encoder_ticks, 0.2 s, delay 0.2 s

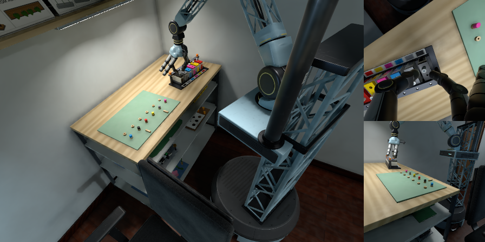R joints 17 38 24 101 -17 43 -63, 737 24 947, 2 6 -100, 22 97 6, 24, tips 0 -25 176, 30 125 157, 0 22 178, -30 125 157. Torso joints 515. Base. Camera -237 684 1606, 60 -38 -70, -61 -79 -9
2245,2486,2325,3201,1856,2537,1331,24,0,-25,176,30,125,157,0,22,178,-30,125,157,515,0,0,2048

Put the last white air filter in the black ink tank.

2240,2500,2318,3204,1848,2520,1336,16,0,-21,176,30,125,156,0,17,178,-30,125,156,515,0,0,2048
